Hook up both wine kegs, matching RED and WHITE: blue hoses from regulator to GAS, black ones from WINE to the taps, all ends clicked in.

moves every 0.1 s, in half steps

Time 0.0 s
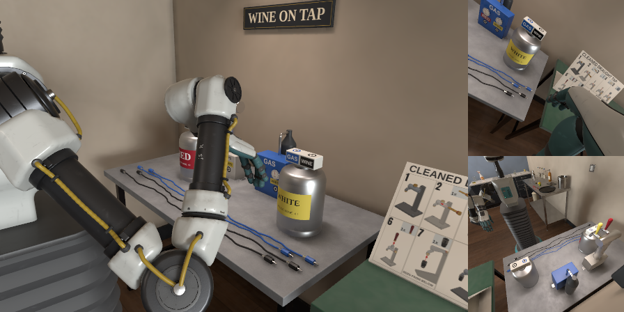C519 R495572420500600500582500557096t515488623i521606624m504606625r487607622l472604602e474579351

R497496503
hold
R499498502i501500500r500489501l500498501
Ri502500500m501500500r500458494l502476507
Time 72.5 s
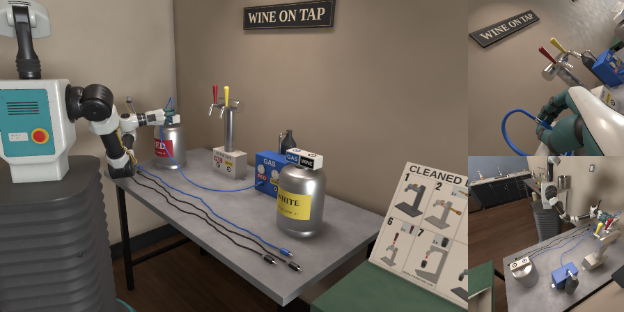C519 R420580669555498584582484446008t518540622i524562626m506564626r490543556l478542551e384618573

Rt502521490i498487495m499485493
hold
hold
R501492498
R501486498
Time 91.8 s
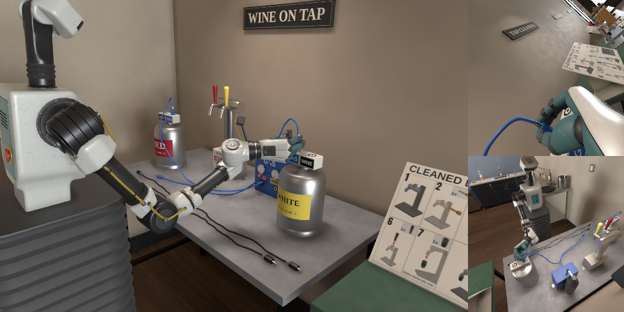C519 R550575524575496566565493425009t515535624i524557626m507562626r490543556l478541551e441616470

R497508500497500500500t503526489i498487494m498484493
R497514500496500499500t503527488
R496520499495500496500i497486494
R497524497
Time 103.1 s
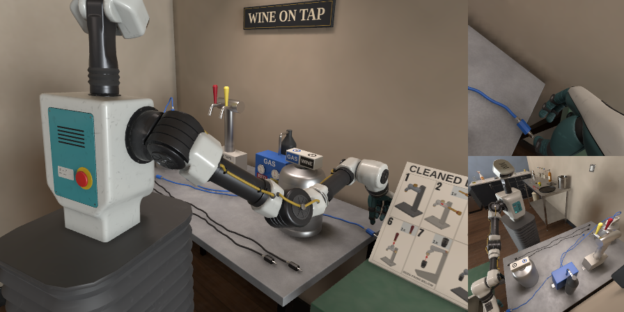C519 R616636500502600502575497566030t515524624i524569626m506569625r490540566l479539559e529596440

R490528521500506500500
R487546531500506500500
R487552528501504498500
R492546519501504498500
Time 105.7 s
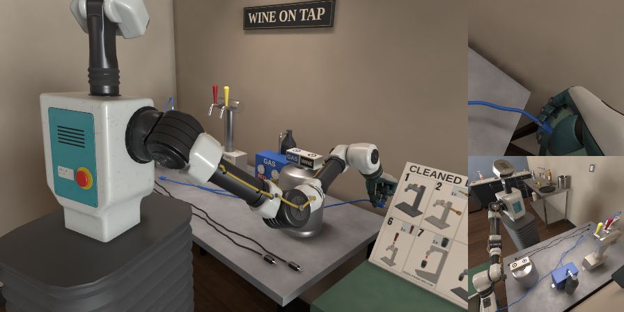C519 R616619501516599499579488560011t515535623i524559625m507561624r490541557l478542551e528597440

R474376472498502462500t502515495i498492497m499493497r500502499
R461378478500502453500t502516494
R449384489506500450500t502517494i499490497m499492497
R442390498514500449500
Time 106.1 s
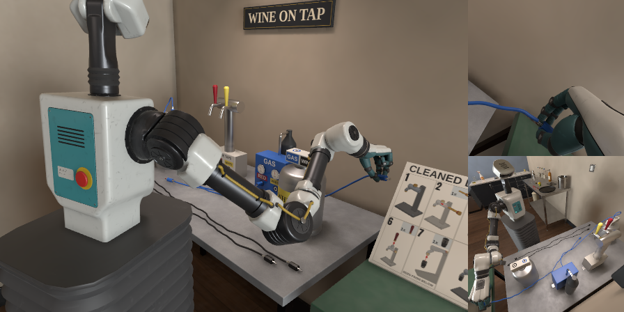C519 R609594496546589500572463558010t515535623i524559625m506561624r490543556l478542551e527601429

R436394504527500452500
R432398506535500459500
R430402506541500464500
R431408504546502471500
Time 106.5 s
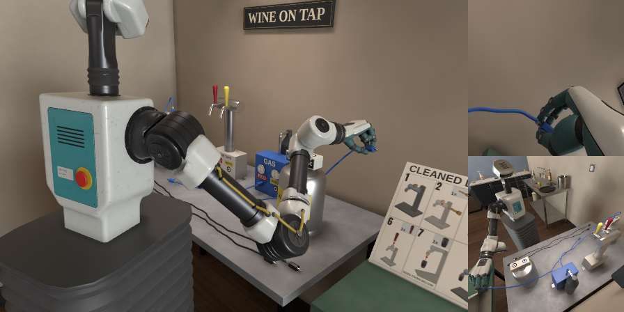C519 R597572498571568518556430545010t515535623i524558625m506561624r490543556l478542551e523606421

R436420504549502479500
R442434503550502485500
R450448500544504488500
R459464499536504491500
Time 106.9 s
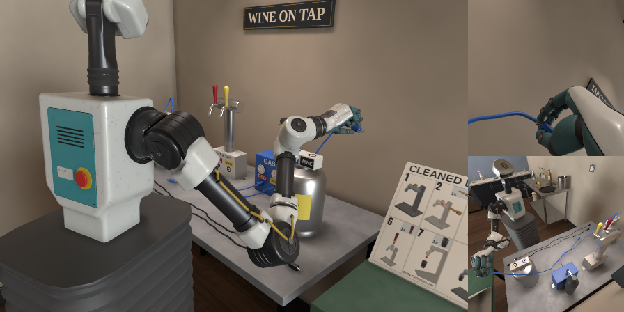C519 R585557499579549537546413516010t515535623i524558625m506561624r490543556l478542551e518611422

R472476499526504494500
R484488500513502498500m500491497
hold
hold
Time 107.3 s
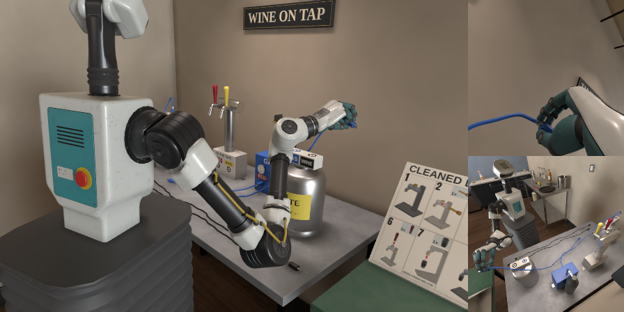C519 R582554499581543541545411505010t515535623i524558625m506561625r490543556l478542551e515613425

hold
B501502505
B503508519
B506516537
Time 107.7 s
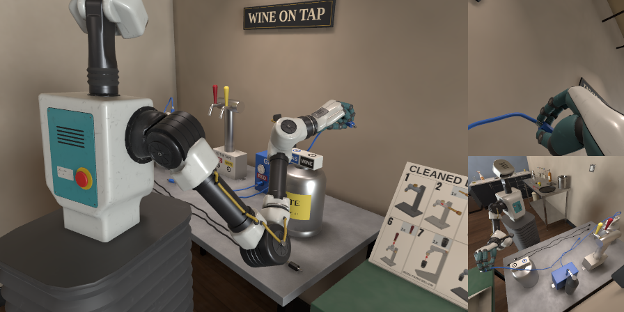C519 R580554503580543543545411506010t515535623i524558625m506561625r490543556l478542551e514613428

Rt502515495i498492497m499492497 B509522548
Rt502512496i498494498m499493497 B509523550
R496496505500500500500 B507519541
B504511525
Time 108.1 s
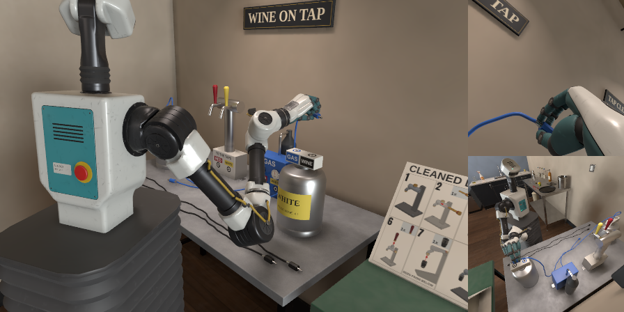C519 R561554533573543553543411513010t515534624i524558625m506561625r490543556l478542551e507613449

Ri499493498
hold
hold
hold
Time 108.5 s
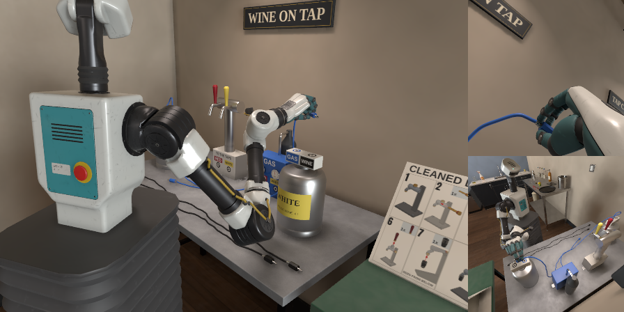C519 R561554534572543554543411513010t515534624i524558625m506561625r490543556l478542551e508613449

hold
hold
hold
hold
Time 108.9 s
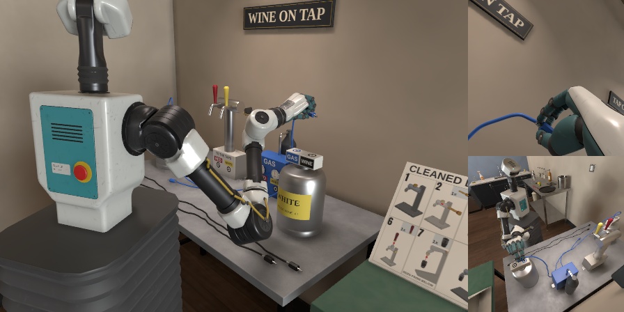C519 R560554535572543554543411513010t515534624i524558625m506561625r490543556l478542551e507613450

hold
hold
hold
R494498492513504506500
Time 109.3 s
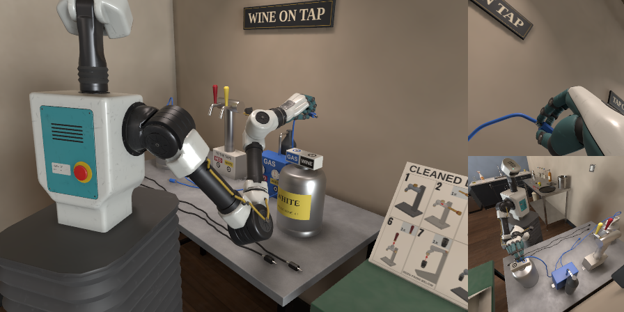C519 R560554535572543554543411513010t515534624i524558625m506561625r490543556l478542551e507613450

R491500482528506513500
R491504474538508520500
R489508470546510523500
R489512470550510524500
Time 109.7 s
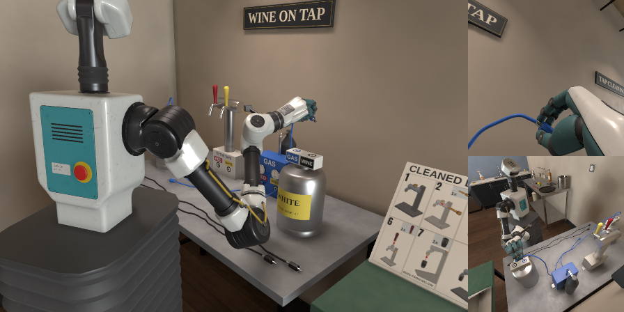C519 R559555531570539560553415493010t515534624i524558625m506561625r490543556l478542551e504615448

R489512470552510523500
R490512468552512523500m500494498
R489514467553512521500
R489516470551510520500t502514496m500493498
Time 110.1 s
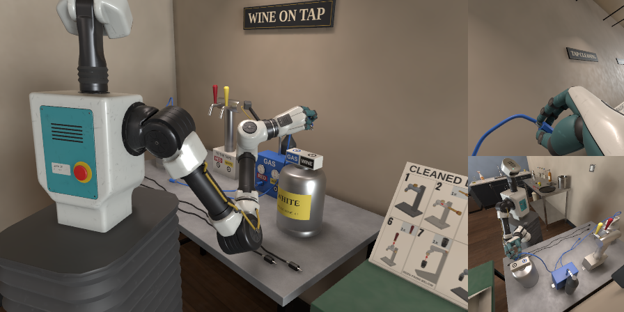C519 R557558525569527567564435459010t515534624i524558625m506561625r490543556l478542551e499619446

R490516468553510518500t502513496
R490516468553510518500
R491518471550510519500
R491516477544508516500
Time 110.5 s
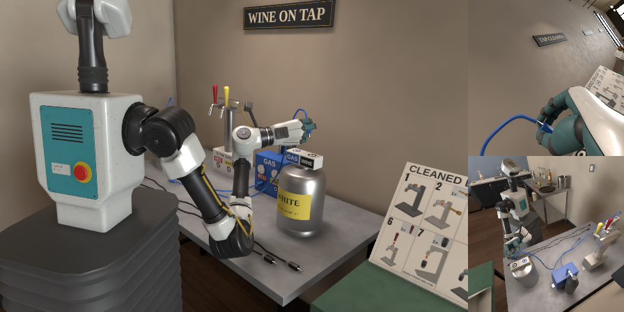C519 R556563517572509569568468433010t514534624i524558625m506561625r490543556l478542551e494621445

R493516481538508511500t503513496
R495514485531506510500
R495512488522506508500
R495504493513504503500
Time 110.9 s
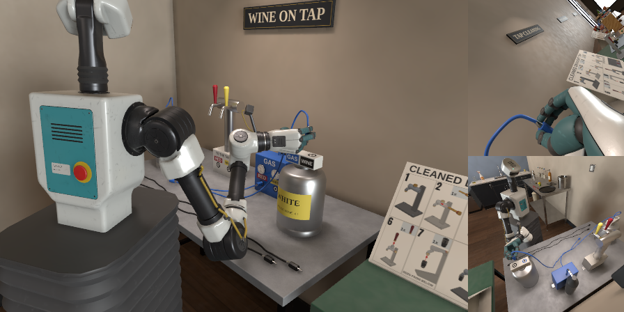C519 R555566514575499566566490425010t515534624i524558625m506560625r490543556l478542551e490623445

hold
hold
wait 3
R497494500
hold
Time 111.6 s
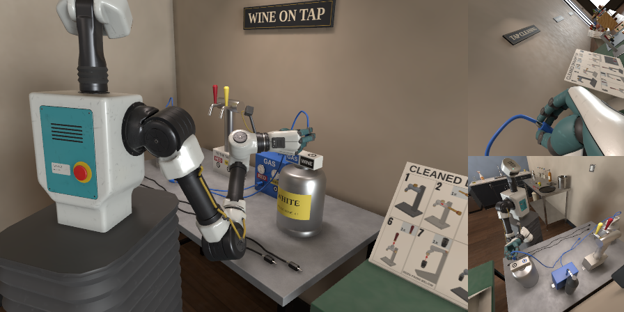C519 R555566514575498566565492425010t515534624i524558625m506560625r490543556l478542551e490623446

hold
hold
R486502517500500503500
R475510536499500507500
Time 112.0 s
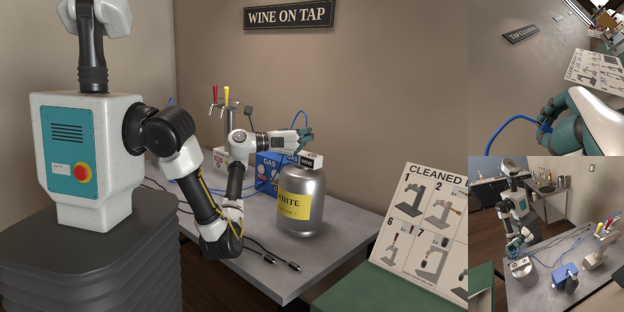C519 R554567516575499566565493425010t515534624i524558625m506560625r490543556l478542551e488624448

R468516544499498507500
R473518538499498504500
R485520521
R494522508499500502500
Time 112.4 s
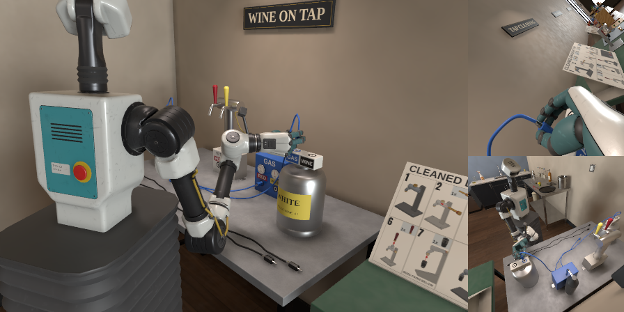C519 R550572523575502566566494425010t515534624i524558625m506560625r490543556l478542551e477626456

R497516497
R497510497
R497506500
R497506500
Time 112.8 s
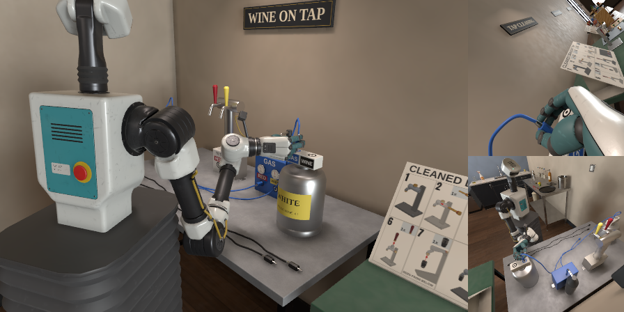C519 R550575523575503566566494425010t515534624i524558625m506560625r490543556l478542551e476626454

R498504499
R497504497
R496502499
R496502499
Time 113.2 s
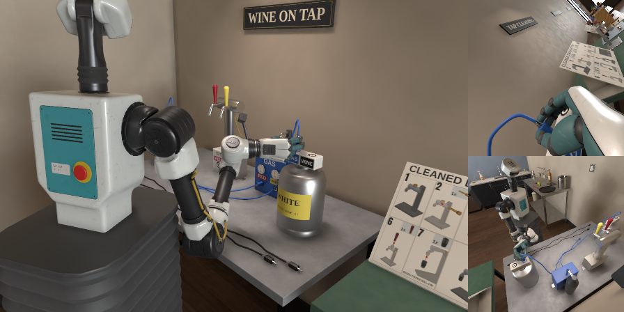C519 R549576523575503566566494425010t515534624i524558625m506560625r490543556l478542551e476627453

hold
hold
Rt502515495i498492497m500492496
Rt502517495i498491497
Rt503522492i498489496m499489495
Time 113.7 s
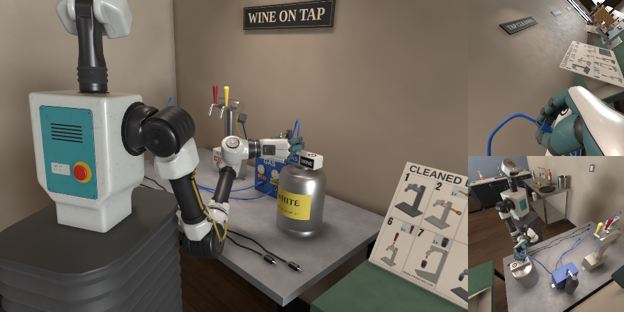C519 R549576523575503566566494425010t515534624i524558625m507560625r490543556l478542551e476627453

R499504502498500499500t503526490i497487495m499487494
R499508502497500497500t503526489i497486494
R499512502495500496500t503527489i497485494m499486493
R499514502
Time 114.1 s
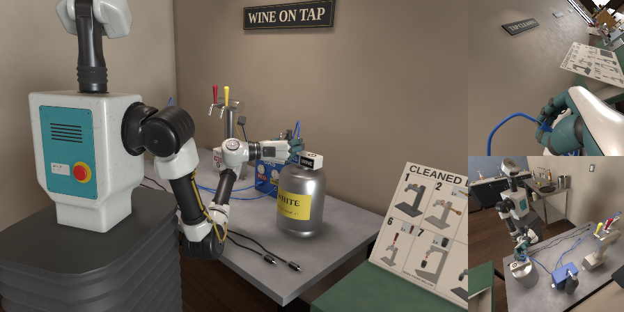C519 R550578523575502566566491425009t516535624i524558626m506560625r490543556l478542551e476627452

R499510502497500497500
R499512502
hold
hold
hold
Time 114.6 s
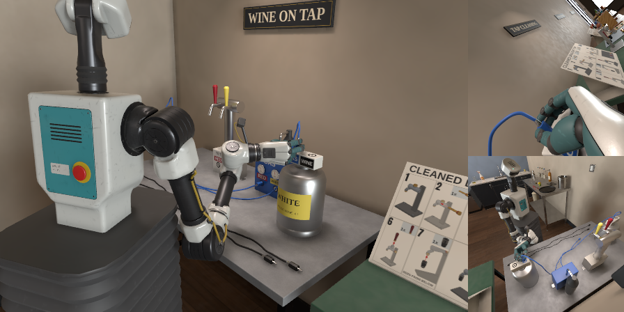C519 R550578523575501566566489425009t517535624i524559626m506560625r490543556l478542551e476627451

R499514502496500499500
R499520504491500495500
R500522506490500497500
R500522506491500498500
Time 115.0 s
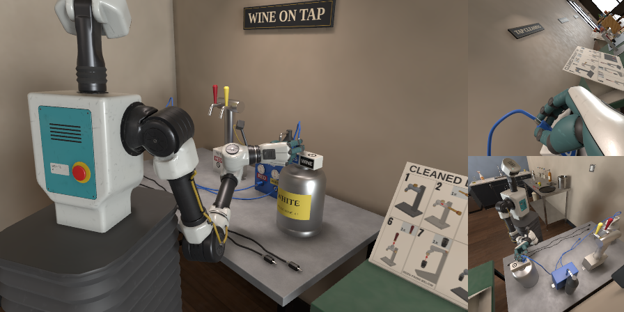C519 R549579523575501566565484426009t519537624i525560626m506560625r490543556l478542551e477627449

R500524506493500499500
R500524506494500500500
R500524506
R499518504
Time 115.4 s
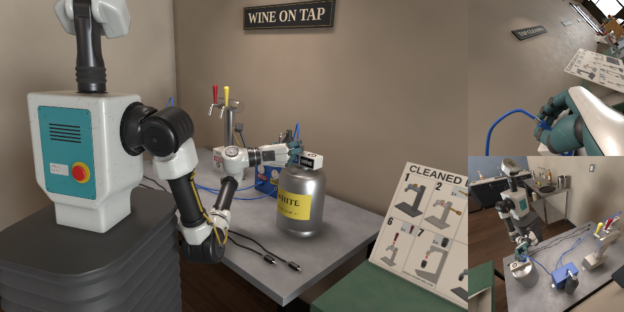C519 R549580523575500566565481426009t520537624i525561626m506560625r490543556l478542551e477627448

R502518507
R505516510
R503514505499500507500
R503510503502500510500
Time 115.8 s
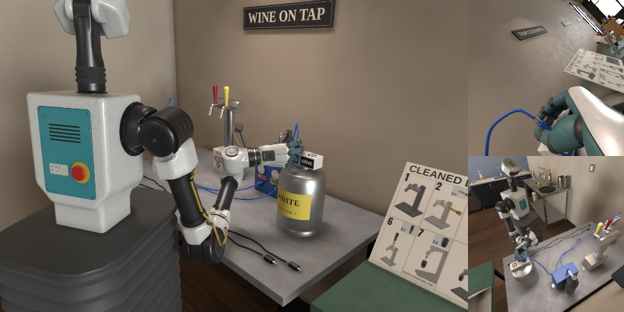C519 R549580523575501566565481426009t519537624i525560626m506561625r490543556l478542551e477627448

R503504500505500510500
R501502498505500510500
R500498500505500507500
R500496500505500507500
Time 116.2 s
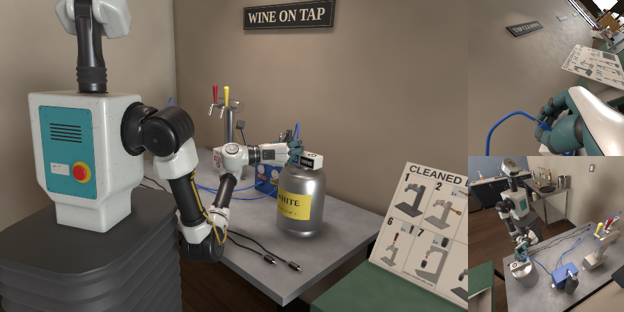C519 R549580523575502566566487426009t518536624i525559626m506560625r490543556l478542551e476627449

hold
Rt502527488i497485494m500486494
hold
hold
R500492500
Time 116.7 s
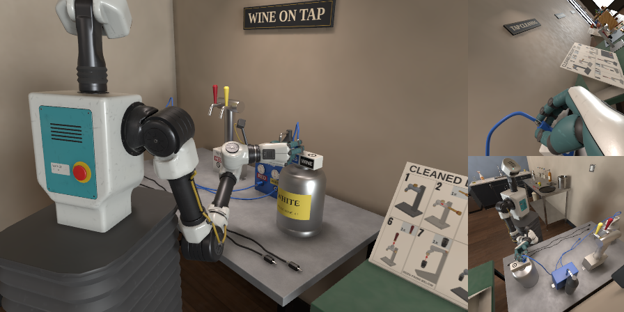C519 R549580523575503566566489426009t517535624i525558626m507560625r490543556l478542551e476627450

R500486500
R498486499t501528488i496484494m499486494
R498486499t502527488i496485494
Rt501519492i497491496m499492496r500499502l500499501
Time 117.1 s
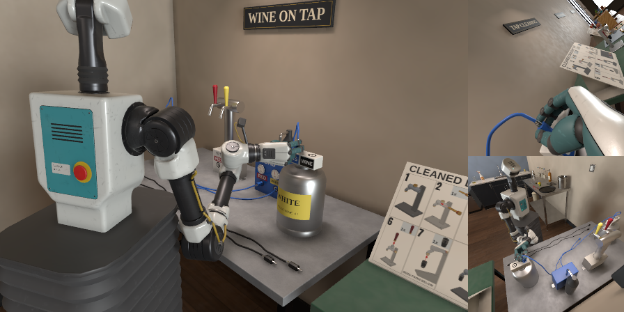C519 R549579523575504566566490426009t516535624i525557626m507559625r490543556l478542551e476627450

Rt500503498i499503499m500502499r500499504l501499503
Rt499492500i500511500m500509500r500497507l501497506
Rt500490500i500512500m500510500r500498507l501498507
Rt501489501i500510501m500509501r500499505
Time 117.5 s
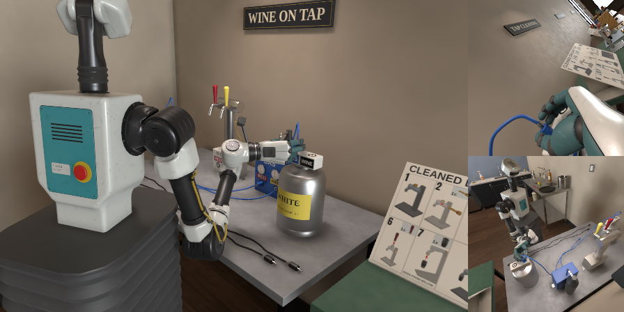C519 R549578523575503566566489426023t515529624i524566625m506567625r490540563l479539557e476627451

Rt500495500i500504500m500503500r500500502
Rt500499500r500500502l500500501
R494498498i500499500m500499500l500500501
R480496486
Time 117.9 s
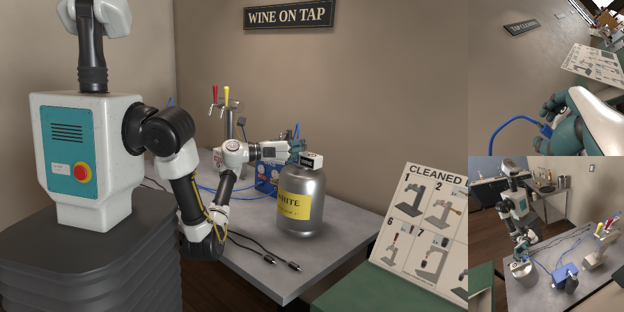C519 R549578523575503566566489426031t515524624i524570625m506570625r490540566l479539559e476627451

R464496475
R448494477
R445492485500498500500
R463492495
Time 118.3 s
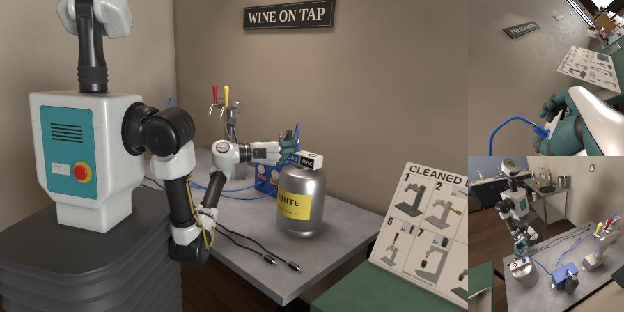C519 R540577519575503566566490426030t515524624i524569625m506569625r490540566l479539560e465629449

hold
hold
hold
hold
